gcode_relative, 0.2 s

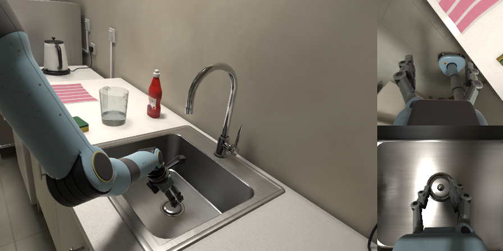R 383 -565 50, 38 -34 -86, -67 -75 0, 45. L 614 241 355, 0 0 -100, 0 -100 0, 104. Camera -368 -638 687, 91 6 -42, 13 -98 13

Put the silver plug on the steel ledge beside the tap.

T1 G91 G1 X0.0 Y-1.0 Z-4.1
